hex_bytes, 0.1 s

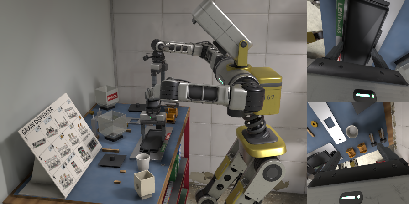R 12 652 2028, -1 100 0, 39 1 92, 110. L -22 804 1687, -1 100 -3, -98 0 20, 84. Base. Camera 1628, -1 35 94, 100 3 0

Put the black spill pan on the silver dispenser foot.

8008008008008008000008018008008017F480022E800800800
